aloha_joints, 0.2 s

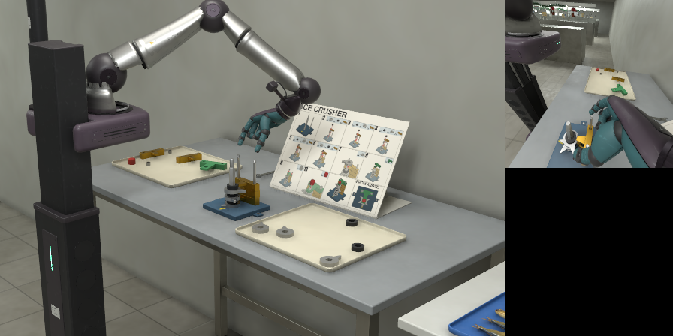R joints 28 64 -30 70 -146 -102 47, 369 -270 199, -52 8 -85, 15 99 0, 48, tips 15 5 125, 15 92 126, 6 44 74, -10 40 66, -22 40 59. Torso joints 861. Base. Camera -1142 -1862 813, 66 69 -30, 72 -69 0
[0.485, 1.115, -0.519, 1.215, -2.550, -1.780, 0.821, 0.50, 0.015, 0.005, 0.125, 0.015, 0.092, 0.126, 0.006, 0.044, 0.074, -0.010, 0.040, 0.066, -0.022, 0.040, 0.059, 0.861, 0.000, 0.000, 0.000]

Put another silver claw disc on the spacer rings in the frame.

[0.644, 1.178, -0.539, 1.137, -2.407, -1.791, 0.933, 0.43, 0.015, 0.007, 0.125, 0.015, 0.086, 0.126, 0.006, 0.044, 0.074, -0.010, 0.040, 0.065, -0.022, 0.040, 0.059, 0.861, 0.000, 0.000, 0.000]
